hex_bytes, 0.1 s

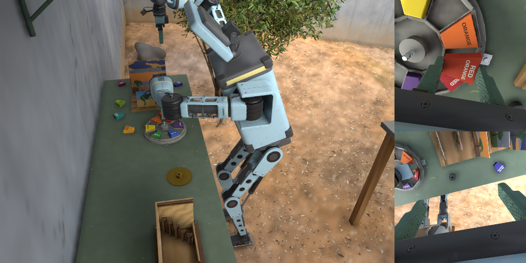R -203 666 1724, 0 100 0, -11 0 99, 110. L -199 1010 1489, 0 100 1, -15 -1 99, 49. Base. Camera 1071, -1 61 80, 100 1 0

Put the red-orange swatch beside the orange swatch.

8008008008008008000007FE7F484F800800800A83800800800
